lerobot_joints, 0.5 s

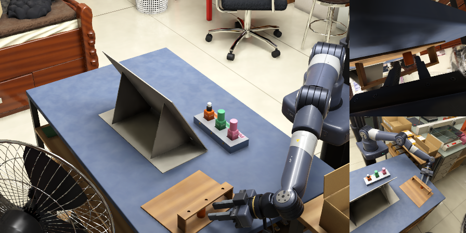R joints -32 88 20 -66 82 -74, 742 183 37, 48 -77 -42, 84 54 0, 36. Torso joints 432. Base. Camera 1508 997 1150, -50 -65 -57, -79 61 -1
{"j1.pos": -31.6, "j2.pos": 88.4, "j3.pos": 20.0, "j4.pos": -66.3, "j5.pos": 81.6, "j6.pos": -73.7, "grip.pos": 33, "t1.pos": 432.2, "forward.pos": 0.0, "left.pos": 0.0, "turn_left.pos": 0.0}

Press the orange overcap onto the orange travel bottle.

{"j1.pos": -29.3, "j2.pos": 89.9, "j3.pos": 18.7, "j4.pos": -66.9, "j5.pos": 79.5, "j6.pos": -74.4, "grip.pos": 33, "t1.pos": 432.2, "forward.pos": 0.0, "left.pos": -0.1, "turn_left.pos": 0.0}
